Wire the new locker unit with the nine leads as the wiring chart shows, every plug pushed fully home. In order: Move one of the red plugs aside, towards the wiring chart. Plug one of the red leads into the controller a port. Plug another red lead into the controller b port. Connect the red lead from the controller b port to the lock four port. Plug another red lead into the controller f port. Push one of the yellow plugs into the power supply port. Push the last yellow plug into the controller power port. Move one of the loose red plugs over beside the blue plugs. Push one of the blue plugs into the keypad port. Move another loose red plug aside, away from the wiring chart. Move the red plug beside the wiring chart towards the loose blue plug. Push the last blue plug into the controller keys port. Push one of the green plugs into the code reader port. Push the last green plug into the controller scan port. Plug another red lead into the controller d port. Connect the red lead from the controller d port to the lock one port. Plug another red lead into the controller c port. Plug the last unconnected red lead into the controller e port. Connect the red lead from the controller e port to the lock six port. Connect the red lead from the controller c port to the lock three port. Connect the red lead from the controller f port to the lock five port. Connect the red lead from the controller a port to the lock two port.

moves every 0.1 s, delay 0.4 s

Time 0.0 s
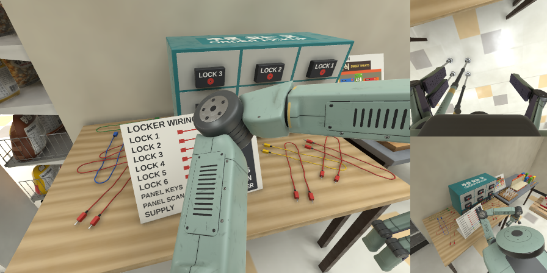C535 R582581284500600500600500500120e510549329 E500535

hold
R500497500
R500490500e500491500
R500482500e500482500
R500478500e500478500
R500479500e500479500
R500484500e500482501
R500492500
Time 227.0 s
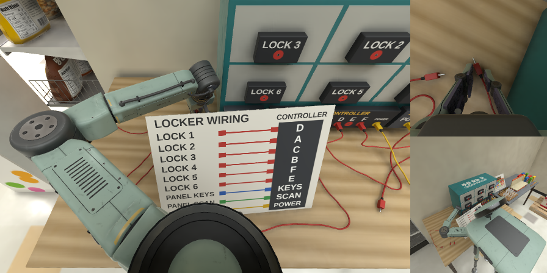C553 R492635382488590541591494541020e428576302 E500553

R500501501
R500498500
R500483497498501500500
R501465493496504500500
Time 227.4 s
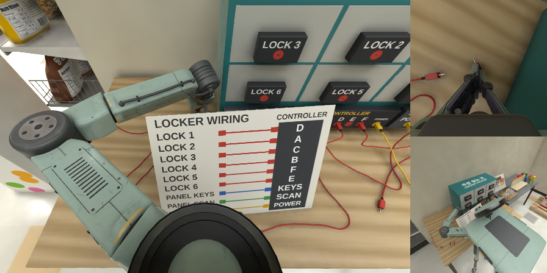C553 R492635382488590541591494541000e428576302 E500553

R503452485493508500500e499474496
R505448477491511501500e499469494
R506446471494512502500e497469489
R507449467499512502500e494476484
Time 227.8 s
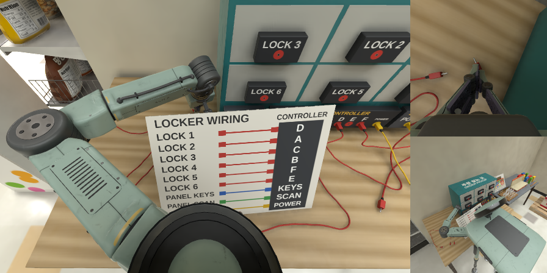C553 R492630381488591540592494540000e428575302 E500553

R507449465503513503500e492478480
R507452465505512502500e492480478
R506455467506511502500e492484478
R505459470506510501500e493489480
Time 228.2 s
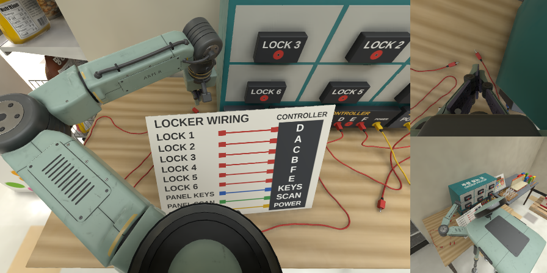C553 R494607371492594534597499525000e427563299 E500553

R504468476505508501500e495491484
R503479484503505501500
R502490493501503500500
R501497498
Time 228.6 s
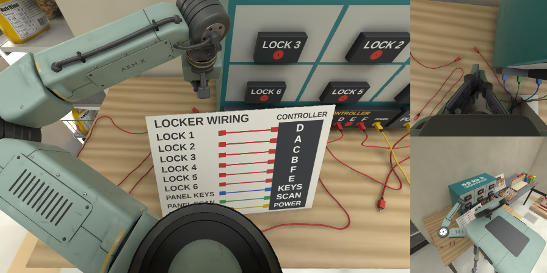C553 R497587356496590543600501508000e423555289 E500553

hold
hold
R497512511498495499536
R494524524495489498500
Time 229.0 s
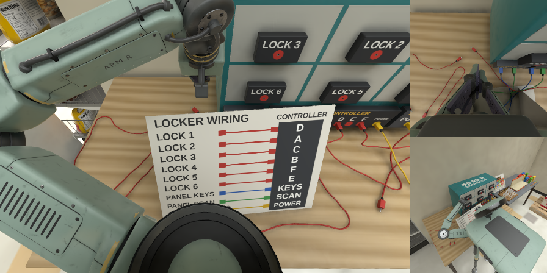C553 R498579350499588547600501501000e421552284 E500553

R493534532492485497500
R493539534492484496500e509509522
R493543534493483495500e510512522
R494544532493483495500
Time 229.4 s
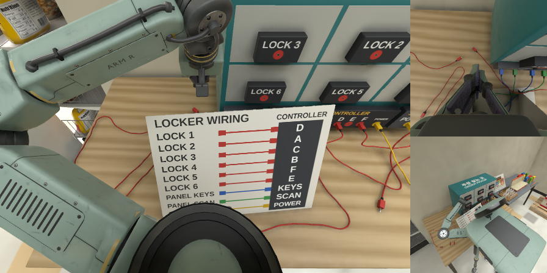C553 R497582354497590544600500506000e422552286 E500553

R494546533494484495500
R495546532495486495500
R496543526497491497500e507522515
R498541521e505517510
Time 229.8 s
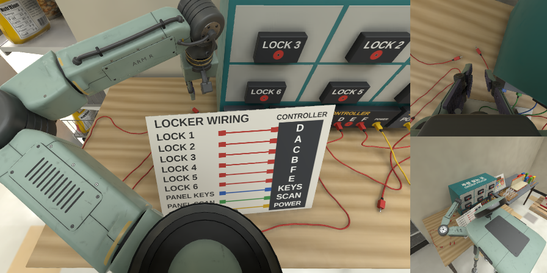C553 R494599368494595532595496530031e426556295 E500553

R499532514501499500500
R499523508
R500511503
hold
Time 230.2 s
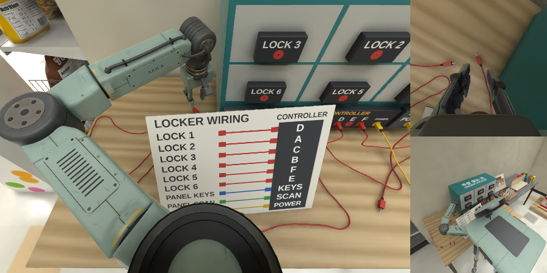C553 R492618380494597524589494546036e430566304 E500553

hold
hold
R500510499504498502493
R501519498508497503500
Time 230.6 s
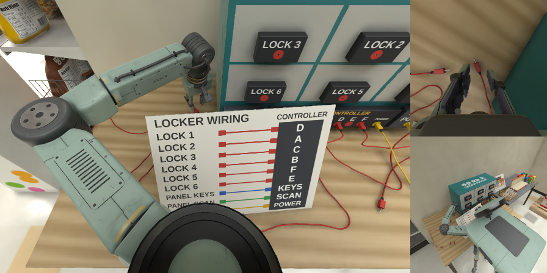C553 R492627383494597524588494546036e430571306 E500553

R501521499506499502500
R500517500
R500510500
R500504499
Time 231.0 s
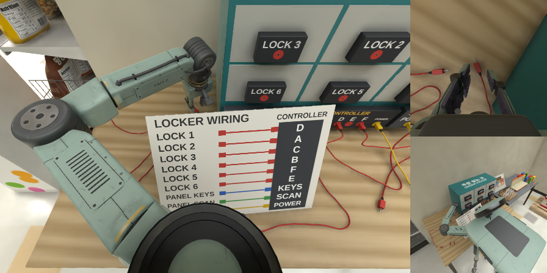C553 R492630383492596528588494548036e430572305 E500553

hold
R501501500500500500470
hold
R501501501
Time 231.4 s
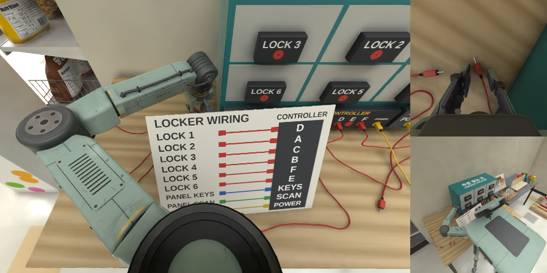C553 R492635383490594531588493548033e429576305 E500553

hold
hold
hold
R499497500e498495500
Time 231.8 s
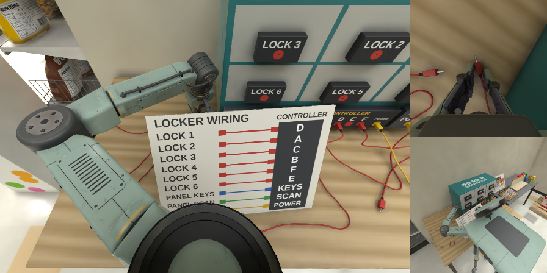C553 R492635383490594531588493548013e429576305 E500553

R499482497499502500500e499488498
R500464492497505500500e499480497
R502453484494509501500e498474494
R503446478494513502500e498471492
